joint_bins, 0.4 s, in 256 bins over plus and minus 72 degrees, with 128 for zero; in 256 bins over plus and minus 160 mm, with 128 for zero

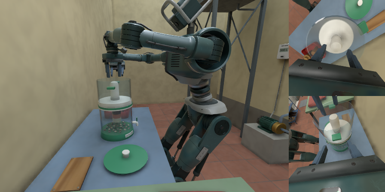R joints 87 72 -84 98 135 -71 -68, 450 -246 363, 3 77 -64, 100 -4 -1, 64. L joints 100 2 -85 75 98 -98 -158, 456 -61 373, 0 0 -100, 79 61 0, 66. Torso joints 367. Base. Camera 384 775 441, -12 -96 -23, -99 13 -2

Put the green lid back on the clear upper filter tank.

129 129 129 126 129 125 127 147 130 156 129 157 133 126 151 153 129 128 128 128
